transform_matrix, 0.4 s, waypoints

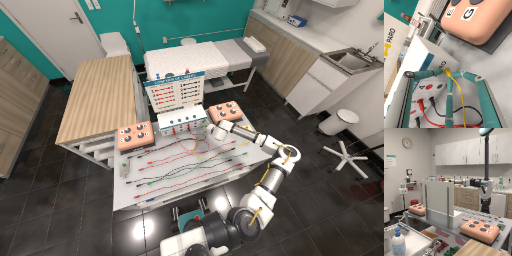R 724 -294 62, 77 8 -64, -64 -6 -77, 20, tips 0 -22 199, 7 13 200, -8 10 200. Base. Camera 148 -29 968, 53 -14 -84, -27 -96 0
matrix: 0.100 -0.636 0.765 0.724 -0.995 -0.063 0.078 -0.294 -0.002 -0.769 -0.639 0.062; gripper: 0.020; thumb: 0.000 -0.022 0.199; index: 0.007 0.013 0.200; middle: -0.008 0.010 0.200
base: 0.000 0.000 0.000

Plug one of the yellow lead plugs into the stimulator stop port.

matrix: 0.100 -0.626 0.773 0.733 -0.995 -0.063 0.078 -0.295 0.000 -0.777 -0.629 0.064; gripper: 0.008; thumb: 0.000 -0.022 0.200; index: 0.006 0.010 0.199; middle: -0.006 0.009 0.199
